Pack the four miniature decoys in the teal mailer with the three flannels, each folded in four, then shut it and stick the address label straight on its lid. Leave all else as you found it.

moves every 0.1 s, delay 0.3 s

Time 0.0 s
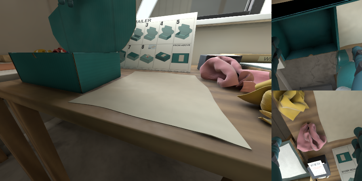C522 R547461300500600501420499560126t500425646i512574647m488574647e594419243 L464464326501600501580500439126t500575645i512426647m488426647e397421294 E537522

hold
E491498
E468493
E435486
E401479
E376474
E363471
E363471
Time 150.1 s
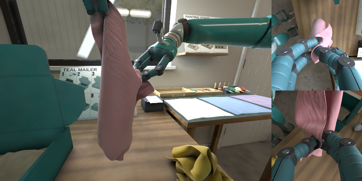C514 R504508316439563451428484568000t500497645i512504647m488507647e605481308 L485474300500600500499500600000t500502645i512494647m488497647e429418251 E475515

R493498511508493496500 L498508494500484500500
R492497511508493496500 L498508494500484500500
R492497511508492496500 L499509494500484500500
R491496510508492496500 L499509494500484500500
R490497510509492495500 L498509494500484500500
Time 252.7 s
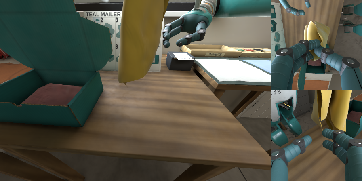C538 R527518321433535435430500572020t500482645i512518647m488518646e601492293 L509462307500600500496500400000t500503642i512498643m488492645e446424274 E488538

R492506491498502502500
R491505492499502501500
R489503492499501501500
R489502493
R488502493
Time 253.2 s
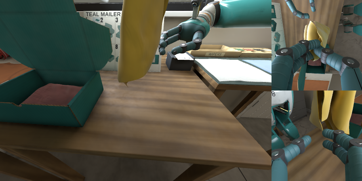C538 R523522316428530437434500575020t500481645i512518646m488518646e604496289 L510462307500600500496500400000t500503642i512498643m488492645e446424274 E488538

R489501493
R490501493e500499500
R491501495
R493500496
R495500497
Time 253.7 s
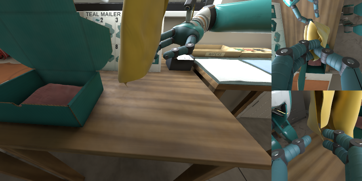C538 R517523312427529438435500576020t500481645i512518646m488518646e603499289 L509462307500600500496500400000t500503642i512498643m488492645e446424274 E488538

hold
hold
hold
hold
hold
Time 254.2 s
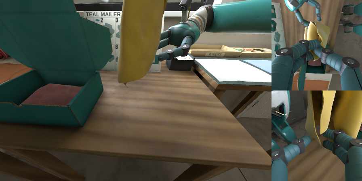C538 R513523310427529438435500576020t500481645i512518646m488518646e603499289 L509463307500600500496500400000t500503642i512498643m488492645e446425274 E488538

hold
hold
hold
hold
hold
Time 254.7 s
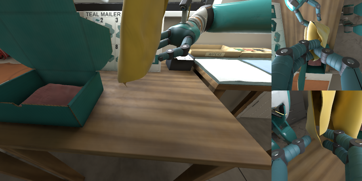C538 R514523310427529438435500576020t500481645i512518646m488518646e603499289 L509463307500600500496500400000t500503642i512498643m488492645e446425274 E488538

hold
hold
hold
hold
hold
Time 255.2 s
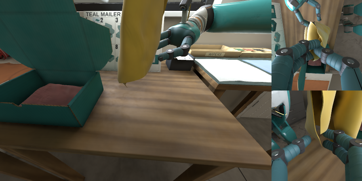C538 R514523310427529438435500576020t500481645i512518646m488518646e603499289 L509463307500600500496500400000t500503642i512498643m488492645e446425274 E488538

hold
hold
hold
hold
hold
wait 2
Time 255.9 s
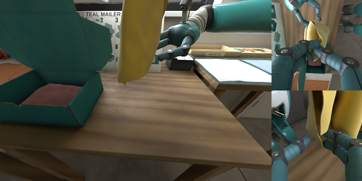C538 R514523310427529438435500576020t500481645i512518646m488518646e603499289 L509463307500600500496500400000t500503642i512498643m488492645e446425274 E488538

hold
R498500499
R497500498
R496500498
R496501498
hold
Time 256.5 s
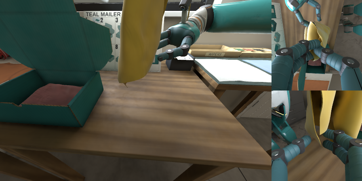C538 R513523310427529438435500576020t500481645i512518646m488518646e603499289 L509463307500600500496500400000t500503642i512498643m488492645e446425274 E488538

hold
hold
Rt500504500i500496500m500495500
hold
Rt500504500m500495500
